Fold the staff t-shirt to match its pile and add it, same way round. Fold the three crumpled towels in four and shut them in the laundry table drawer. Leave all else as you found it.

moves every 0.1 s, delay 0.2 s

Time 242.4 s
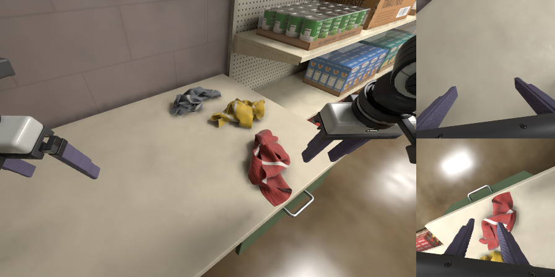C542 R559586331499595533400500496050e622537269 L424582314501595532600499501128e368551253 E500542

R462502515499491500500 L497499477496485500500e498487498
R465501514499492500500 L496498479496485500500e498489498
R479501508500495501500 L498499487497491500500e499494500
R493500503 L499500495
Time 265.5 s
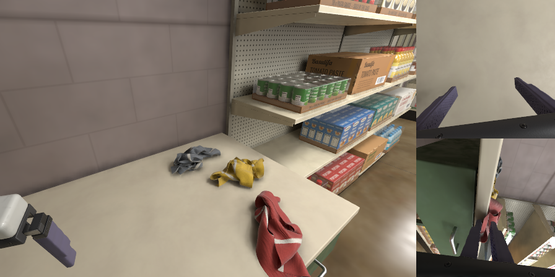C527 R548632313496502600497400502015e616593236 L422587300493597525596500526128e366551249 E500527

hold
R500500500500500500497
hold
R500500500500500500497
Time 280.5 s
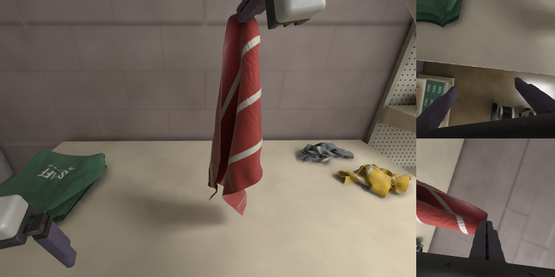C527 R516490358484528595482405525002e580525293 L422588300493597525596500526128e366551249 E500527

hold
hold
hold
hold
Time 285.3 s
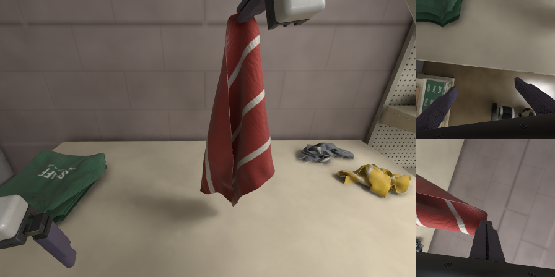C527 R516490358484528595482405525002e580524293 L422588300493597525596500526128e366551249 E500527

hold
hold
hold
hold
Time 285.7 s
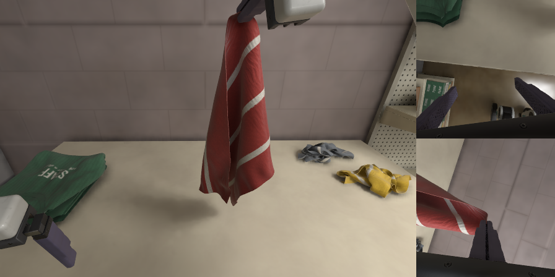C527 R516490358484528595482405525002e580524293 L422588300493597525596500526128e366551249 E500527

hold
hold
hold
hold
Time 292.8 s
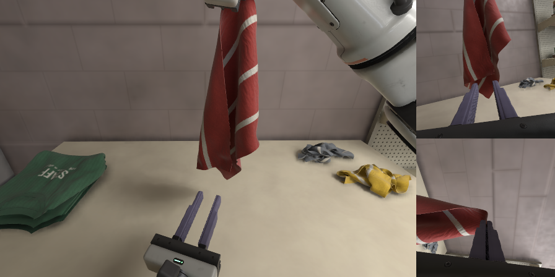C527 R516480371525516595520403511002e557515293 L501584340533486593594500467032e411610249 E500527

hold
hold
hold
hold
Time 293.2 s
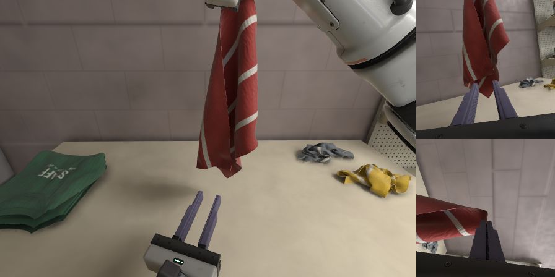C527 R516480371525516595520403511002e557515293 L501584340533486593594500467032e411610249 E500527

hold
hold
hold
hold
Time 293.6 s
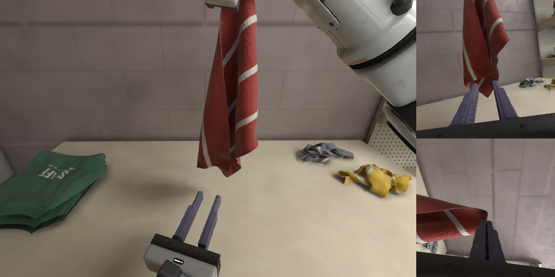C527 R516480371525516595520403511002e557515293 L501584340533486593594500467032e411610249 E500527

hold
hold
hold
hold
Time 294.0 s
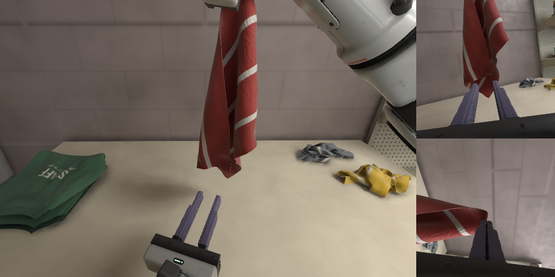C527 R516480371525516595520403511002e557515293 L501584340533486593594500467032e411610249 E500527

hold
hold
hold
hold
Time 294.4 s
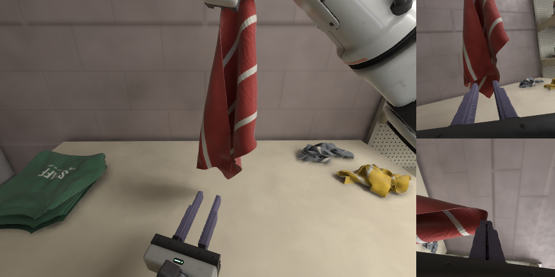C527 R516480371525516595520403511002e557515293 L501584340533486593594500467032e411610249 E500527

hold
hold
hold
hold
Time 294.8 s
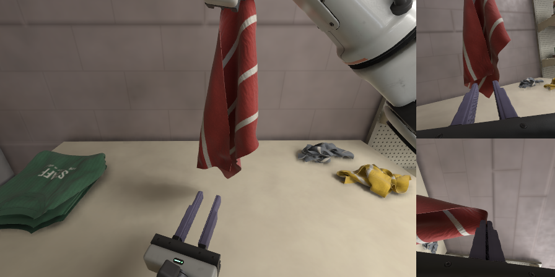C527 R516480371525516595520403511002e557515293 L501584340533486593594500467032e411610249 E500527

hold
L507497510502496499496
L514494519504491499500e536507513
L517492522504489499500e542505516
L517492521504489499500
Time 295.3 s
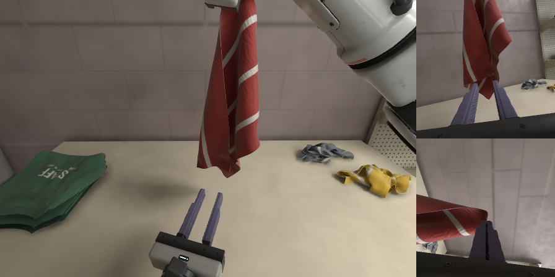C527 R516480371525516595520403511002e557515293 L504583345527483595596500473032e419612251 E500527

L516493521504490499500
L514494520504491499500
L509497512502494500500
hold
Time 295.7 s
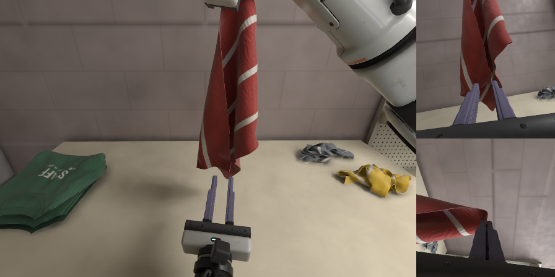C527 R516480371525516595520403511002e557515293 L511579354511476596599500488028e437612257 E500527

L500500500
hold
hold
hold
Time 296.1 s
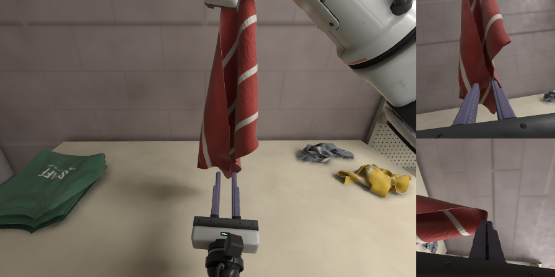C527 R516480371525516595520403511002e557515293 L511579355509476597600500490028e439611258 E500527

hold
L500501499
hold
hold
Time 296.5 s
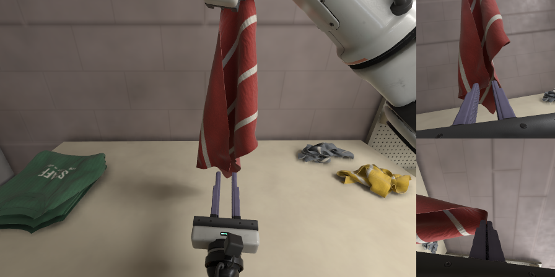C527 R516480371525516595520403511002e557515293 L511579355510476597600500490028e439611258 E500527

hold
hold
hold
hold
hold
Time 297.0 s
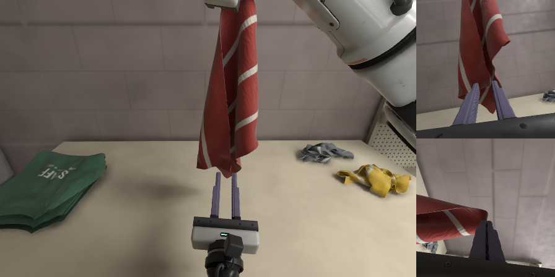C527 R516480371525516595520403511002e557515293 L511579355510476597600500490028e439612257 E500527

L503498506
L505496511
L506496513
L505496512
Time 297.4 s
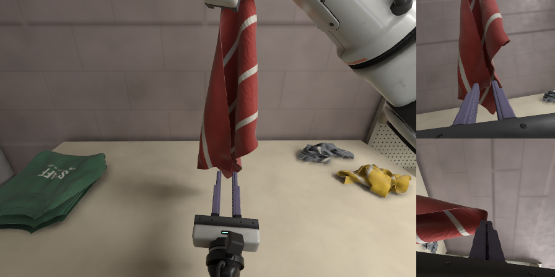C527 R516480371525516595520403511002e557515293 L513579357509476597600500490028e440611259 E500527

L503497510
L501497509
L500498508
L500499507
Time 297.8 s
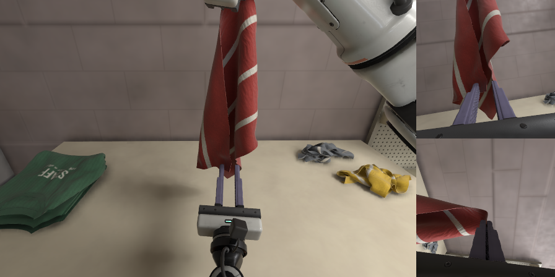C527 R516480371525516595520403511002e557515293 L514577362509476597600500490028e443609262 E500527

L500498507
L499498508
L498498508
L498499507
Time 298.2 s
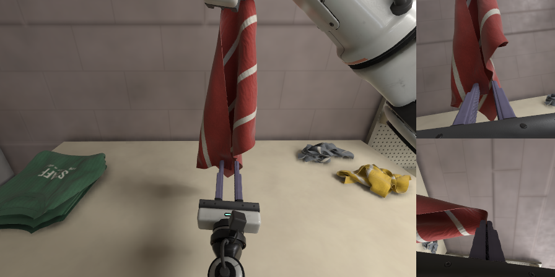C527 R516480371525516595520403511002e557515293 L514576365509476597600500490028e443608264 E500527

L499499504
L500500502501500500500
L500500500
hold
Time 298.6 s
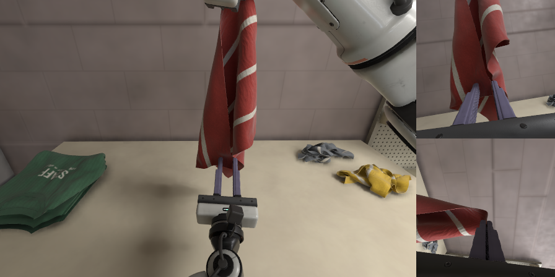C527 R516480371525516595520403511002e557515293 L513576367509475596600500490028e444607265 E500527

hold
hold
hold
hold
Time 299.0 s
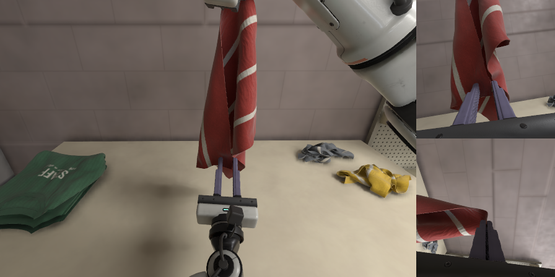C527 R516480371525516595520403511002e557515293 L513576367509475596600500490028e443607265 E500527

hold
hold
hold
hold
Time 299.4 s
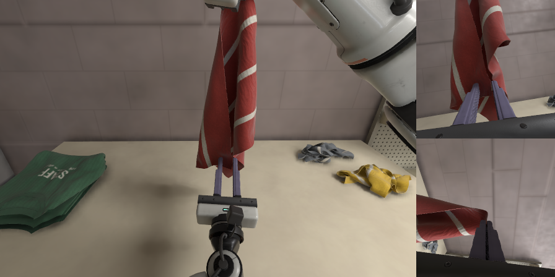C527 R516480371525516595520403511002e557515293 L513576367509475596600500490028e443607265 E500527

hold
hold
hold
L494500502499497500500
L489501504499493500500
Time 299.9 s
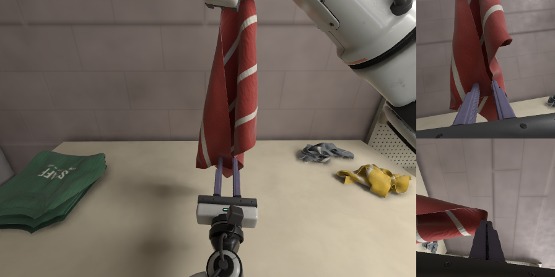C527 R516480371525516595520403511002e557515293 L513576367509475596600500490028e443607265 E500527

L490501505
L493500505
L494499506e495497505
L495499506
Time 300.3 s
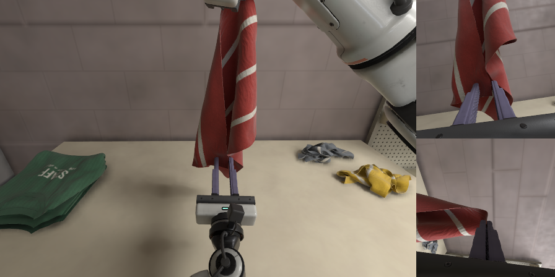C527 R516480371525516595520403511002e557515293 L510576369503476597600500496028e444607265 E500527

hold
hold
hold
hold
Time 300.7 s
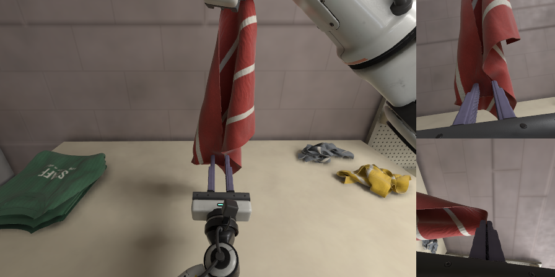C527 R516480371525516595520403511002e557515293 L508576371504476597600500496028e443606266 E500527

hold
hold
hold
hold
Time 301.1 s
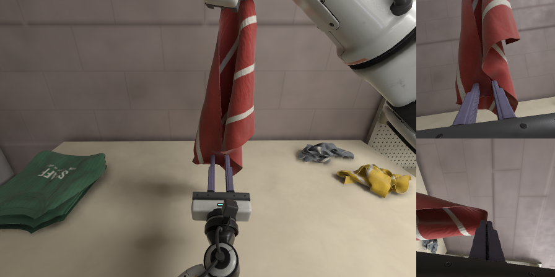C527 R516480371525516595520403511002e557515293 L508576371504476597600500496028e443606266 E500527

hold
hold
hold
hold
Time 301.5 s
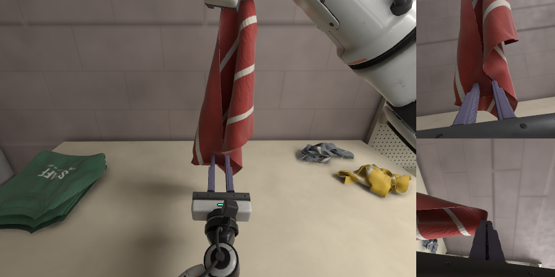C527 R516480371525516595520403511002e557515293 L508576371504476597600500496028e443606266 E500527

hold
hold
hold
hold
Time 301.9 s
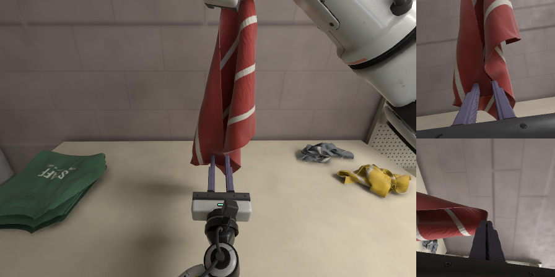C527 R516480371525516595520403511002e557515293 L508576371504476597600500496028e443606266 E500527

L500500500500500500496
hold
hold
hold
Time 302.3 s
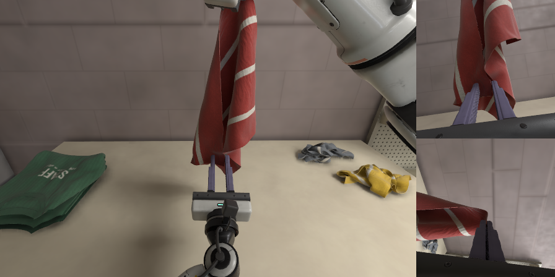C527 R516480371525516595520403511002e557515293 L508576371504476597600500496028e443606266 E500527

hold
L500500500500500500496
hold
L500500500500500500496
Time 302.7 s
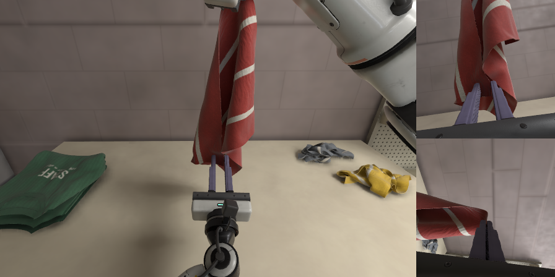C527 R516480371525516595520403511002e557515293 L508576371504476597600500496020e443606266 E500527

hold
L500500500500500500496
hold
L500500500500500500497
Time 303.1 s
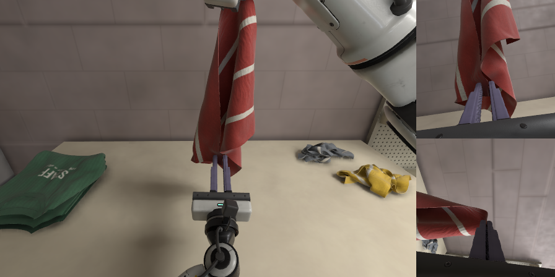C527 R516480371525516595520403511002e557515293 L508576371504476597600500496012e443606266 E500527

hold
L500500500500500500497
hold
L500500500500500500497
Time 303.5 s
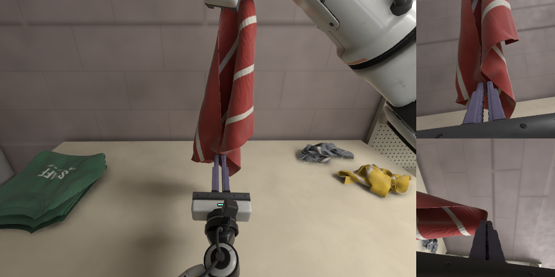C527 R516480371525516595520403511002e557515293 L508576371504476597600500496002e443606266 E500527

hold
hold
L500500500500500500506
hold
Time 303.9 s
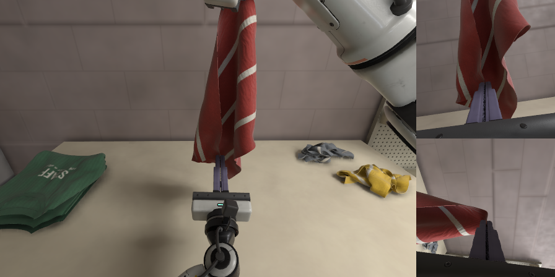C527 R516480371525516595520403511002e557515293 L508576371504476597600500496002e443606266 E500527

hold
hold
hold
hold
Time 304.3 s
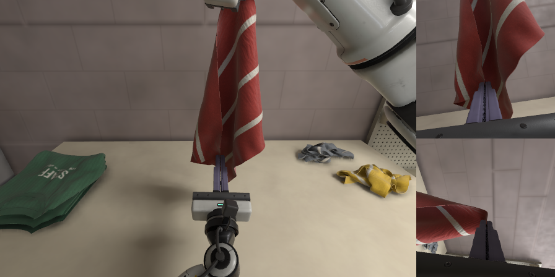C527 R516480371525516595520403511002e557515293 L508576371504476597600500496002e443606266 E500527

hold
hold
hold
hold
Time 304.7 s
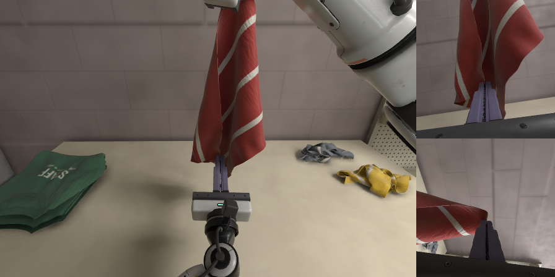C527 R516480371525516595520403511002e557515293 L508576371504476597600500496002e443606266 E500527

hold
hold
hold
hold
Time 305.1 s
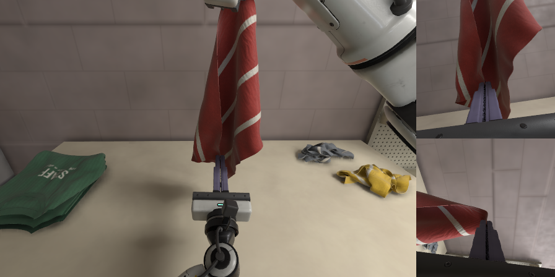C527 R516480371525516595520403511002e557515293 L508576371504476597600500496002e443606266 E500527

hold
hold
hold
hold
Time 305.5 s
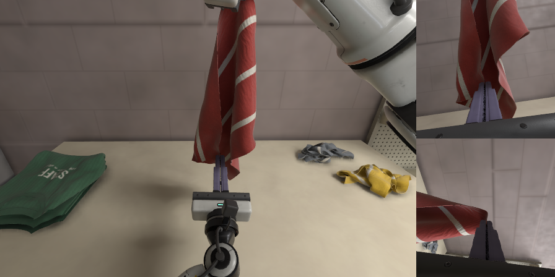C527 R516480371525516595520403511002e557515293 L508576371504476597600500496002e443606266 E500527

hold
hold
hold
hold
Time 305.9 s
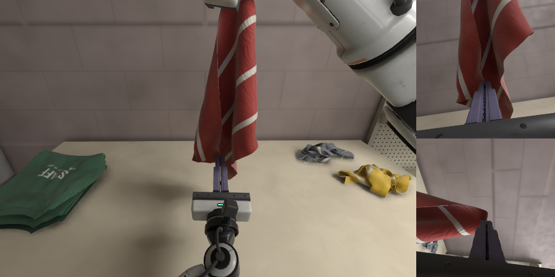C527 R516480371525516595520403511002e557515293 L508576371504476597600500496002e443606266 E500527

hold
hold
hold
hold
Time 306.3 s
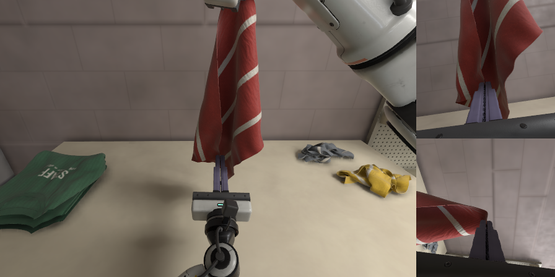C527 R516480371525516595520403511002e557515293 L508576371504476597600500496002e443606266 E500527

hold
hold
hold
hold
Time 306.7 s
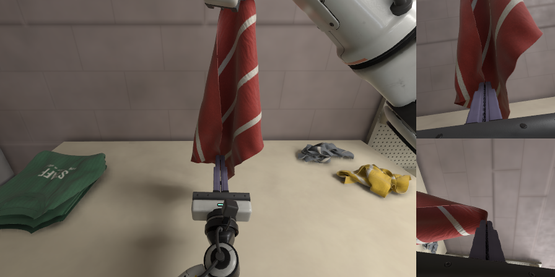C527 R516480371525516595520403511002e557515293 L508576371504476597600500496002e443606266 E500527

hold
hold
hold
hold
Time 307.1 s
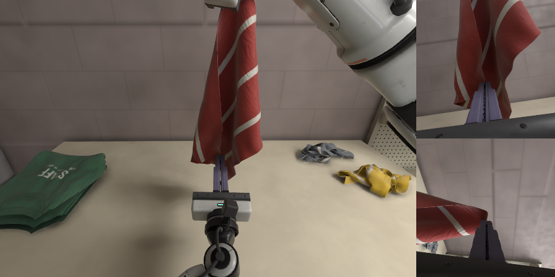C527 R516480371525516595520403511002e557515293 L508576371504476597600500496002e443606266 E500527

hold
hold
hold
hold
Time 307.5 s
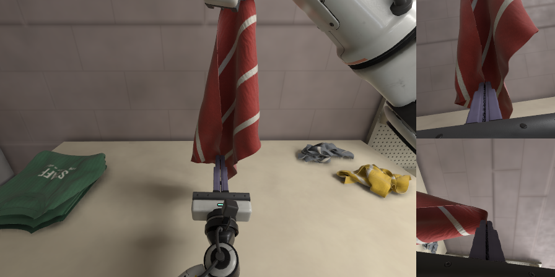C527 R516480371525516595520403511002e557515293 L508576371504476597600500496002e443606266 E500527

hold
hold
hold
hold
